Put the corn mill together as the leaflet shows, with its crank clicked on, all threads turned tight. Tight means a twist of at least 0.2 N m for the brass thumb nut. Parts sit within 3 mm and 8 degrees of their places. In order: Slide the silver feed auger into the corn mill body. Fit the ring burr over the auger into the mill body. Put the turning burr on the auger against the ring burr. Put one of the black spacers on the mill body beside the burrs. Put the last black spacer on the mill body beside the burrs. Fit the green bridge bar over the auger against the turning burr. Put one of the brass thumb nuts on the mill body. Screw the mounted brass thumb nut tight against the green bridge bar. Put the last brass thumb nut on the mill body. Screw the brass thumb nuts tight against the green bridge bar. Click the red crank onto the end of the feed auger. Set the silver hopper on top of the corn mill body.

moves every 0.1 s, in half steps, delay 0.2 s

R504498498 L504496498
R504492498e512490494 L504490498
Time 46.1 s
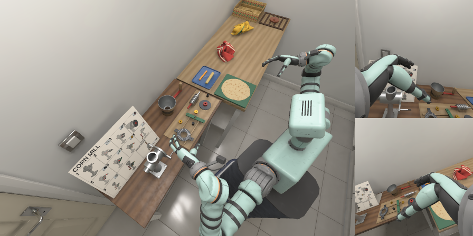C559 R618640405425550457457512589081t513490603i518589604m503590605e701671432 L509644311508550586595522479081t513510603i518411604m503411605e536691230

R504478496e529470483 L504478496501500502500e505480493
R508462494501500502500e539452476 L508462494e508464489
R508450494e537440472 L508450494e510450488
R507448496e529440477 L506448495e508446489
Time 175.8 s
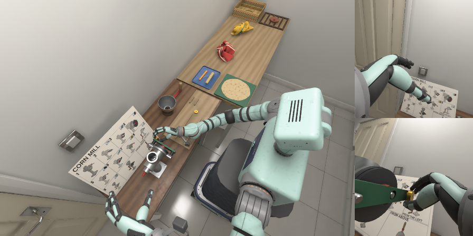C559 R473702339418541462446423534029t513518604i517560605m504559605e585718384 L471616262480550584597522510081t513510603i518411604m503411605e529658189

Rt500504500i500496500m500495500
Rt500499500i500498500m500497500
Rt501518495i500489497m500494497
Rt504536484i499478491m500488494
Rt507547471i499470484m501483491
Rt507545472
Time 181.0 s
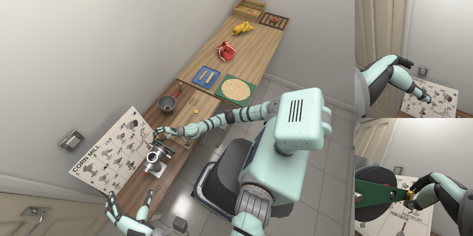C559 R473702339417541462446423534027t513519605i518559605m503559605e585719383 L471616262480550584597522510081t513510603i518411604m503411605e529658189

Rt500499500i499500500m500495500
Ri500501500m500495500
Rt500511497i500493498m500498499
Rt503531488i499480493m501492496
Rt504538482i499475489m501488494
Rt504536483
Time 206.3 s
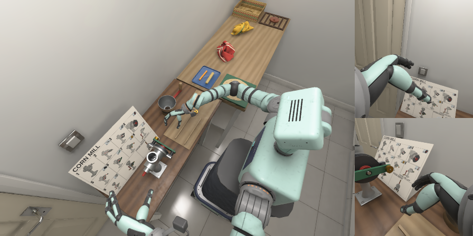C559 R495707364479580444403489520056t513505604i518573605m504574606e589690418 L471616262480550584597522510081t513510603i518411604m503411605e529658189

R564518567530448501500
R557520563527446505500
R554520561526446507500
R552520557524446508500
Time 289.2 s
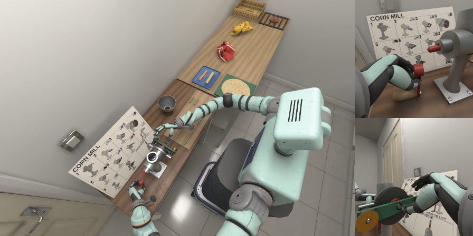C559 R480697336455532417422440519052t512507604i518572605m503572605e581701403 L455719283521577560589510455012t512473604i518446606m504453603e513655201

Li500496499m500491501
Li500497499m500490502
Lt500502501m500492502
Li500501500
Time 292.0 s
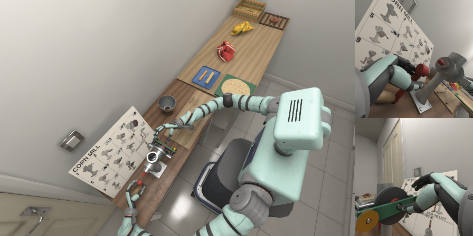C559 R480697336455532417422440519052t512507604i518572605m503572605e581701403 L454719284563505577577509437025t512479605i518442605m504441605e507690216

L496498502501512497500
L498498501501512497500
L501496502501508497500
L503496501499504498500
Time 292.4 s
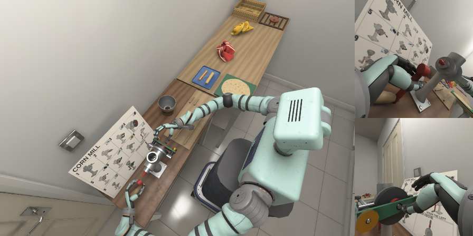C559 R480697336455532417422440519052t512507604i518572605m503572605e581701403 L453720283568503573573508432025t512479605i518442605m504441605e504691221

hold
hold
hold
Lt501497500i500502500m500502500
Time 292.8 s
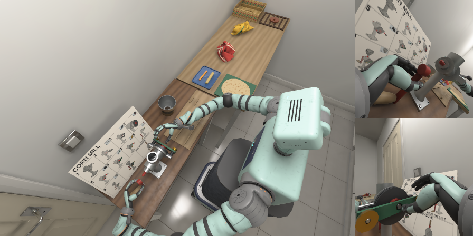C559 R480697336455532417422440519052t512507604i518572605m503572605e581701403 L453720283571502570570507429025t512479605i518442605m504441605e503691224

L504496503t501494500i500504500m500505500
L504496503501500502500i500504500
Lt500495500i500505500m500505500
Li500505500m500505500
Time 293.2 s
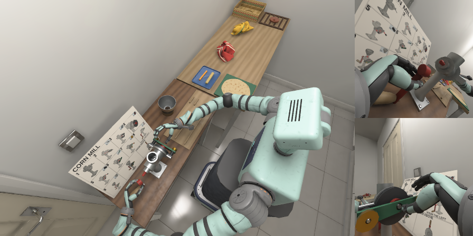C559 R480697336455532417422440519052t512507604i518572605m503572605e581701403 L453720284571502570570507429019t513476605i518444605m504444605e503691224

Lt500495498i500502499m500501499
Lt502483494i499508497m500504498
Lt503473488i499514494m500507496
Lt503472487i499517493m500509496
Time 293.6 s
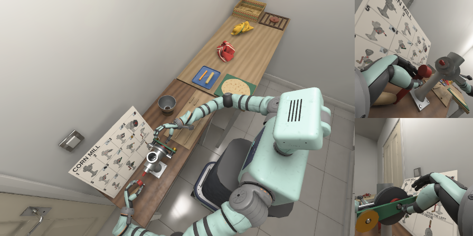C559 R480697336455532417422440519052t512507604i518572605m503572605e581701403 L453720284571502570570508429015t513474605i518447605m504447605e503691224

Li499518493m500510496
hold
Lt503474488
L503496501
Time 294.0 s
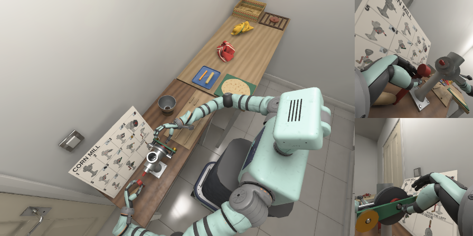C559 R480697336455532417422440519052t512507604i518572605m503572605e581701403 L453720284571502570570508429012t513471604i516447605m503447605e503691224

hold
hold
L504494500
L505490502
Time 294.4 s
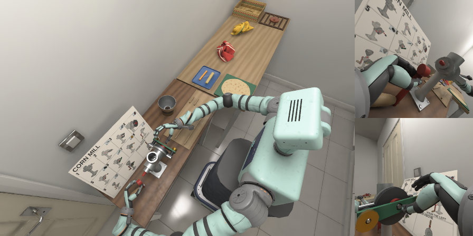C559 R480697336455532417422440519052t512507604i518572605m503572605e581701403 L453720284571502570570508429012t513471604i515447605m503447605e502691225

L505484502
L504480500498496501500
L506476499497492499500t502474488i502519492
L509470500496488500500
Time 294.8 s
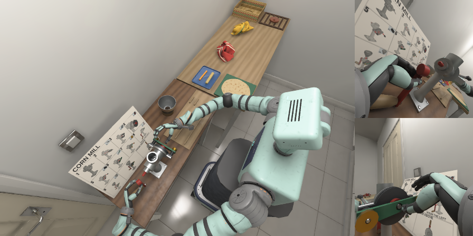C559 R480697336455532417422440519052t512507604i518572605m503572605e581701403 L453718284571502570570507429012t513471604i515447605m502447605e503691223

L512468501493482499500
L513468500493480499500t502474488i499517493
L512472501495482498500
L510476502495484498500
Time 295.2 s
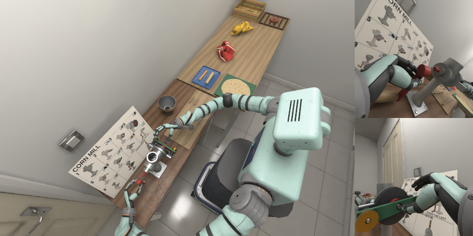C559 R480697336455532417422440519052t512507604i518572605m503572605e581701403 L454713284563505578578504437012t512472604i519448605m503446605e507686214

L509480500496488500500
L507486501498492501500
hold
L504494500t505474488
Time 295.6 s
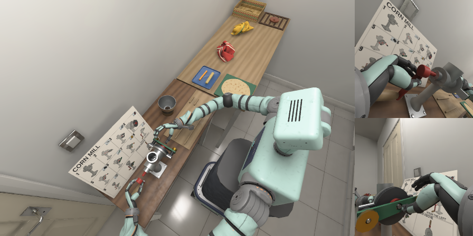C559 R480697336455532417422440519052t512507604i518572605m503572605e581701403 L455709284554507584584501446012t511471604i519448605m503446605e511680206

Lm501511494
hold
hold
R502496499 L504494503497498499500
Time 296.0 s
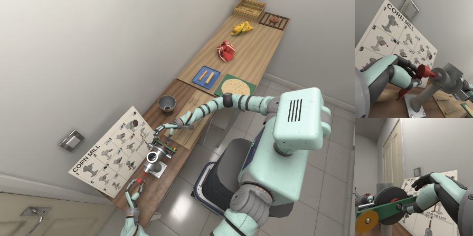C559 R480697336455532417422440519052t512507604i518572605m503572605e581701403 L455709284553507584584501446012t512472604i519448605m503446605e512680205

R501498497 L504494503495498498500
R501498493 L505496502492496497500
R499496489501500502500 L508496503491494495500
R497496490 L509494505491494495500
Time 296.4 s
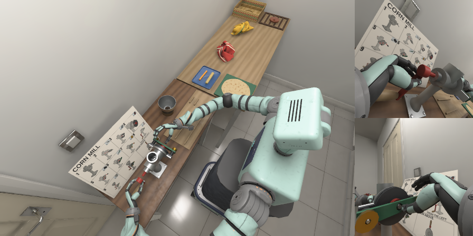C559 R479697335455532417422440519052t512507604i518572605m503572605e581701403 L455708285553508585585499447012t512472604i520448605m503446605e512679204

R497496490 L508494507492496497500t506474488i497517493
R499496494 L508494507495498498500
R500498496 L508494507497498499500
L508496507
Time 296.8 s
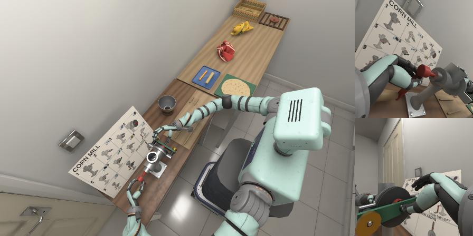C559 R478697333455532417423440519052t512507604i518572605m503572605e579702401 L456708286550512586587493451012t512472604i518447605m503446605e513675203

L508496507
L509496509
L511496513
Rt501501501 L511494514
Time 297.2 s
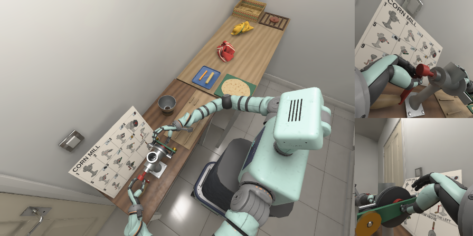C559 R478697333455532417422440518053t512506604i518572605m503572605e579702401 L457708287549512586587492452012t513472604i516447605m503447604e513674202

L511494514
Rt501502501 L511494513
L509494509
Rt500502500 L508494507
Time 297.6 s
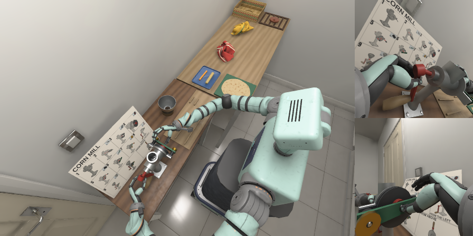C559 R478697333455533417422440518053t513506605i518572605m503572605e579701401 L458709289549512586587492452012t513472604i516447605m503447604e513674202

Lt504474488m501508497
hold
hold
hold
